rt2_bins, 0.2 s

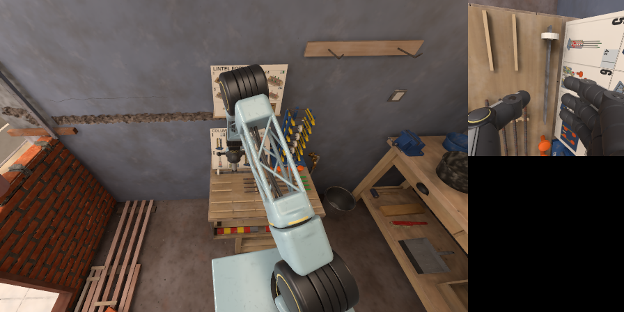R 781 66 160, 21 -2 -98, 97 -12 22, 51, tips 0 -38 176, 30 36 178, 0 36 178, -30 36 178. Base. Camera 18 191 1078, 67 -11 -74, -16 -99 0

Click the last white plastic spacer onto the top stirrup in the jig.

0 132 159 107 127 127 128 170 128 128 128 128 128 128 128 128 128 128 128 128 128 128 128
